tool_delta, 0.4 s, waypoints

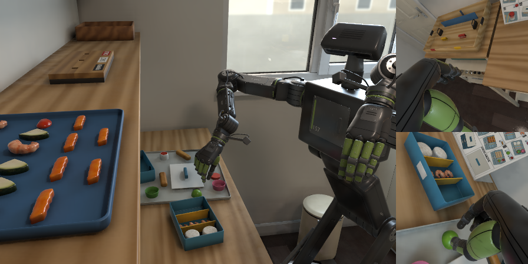R 32 659 1084, -17 98 -4, -58 -13 -80, 6, tips 15 32 124, 16 61 125, 6 44 74, -10 40 66, -21 39 60. L 350 365 659, 1 100 0, 63 0 77, 96, tips 15 12 123, 21 -106 124, 4 -106 125, -13 -107 122, -28 -104 102. Base. Camera 740, 0 40 92, 100 0 0

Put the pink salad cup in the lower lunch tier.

R476441495488504447500t500500500i500500500m499500500r499500500l501500499 L500500500500500500500 B500500500
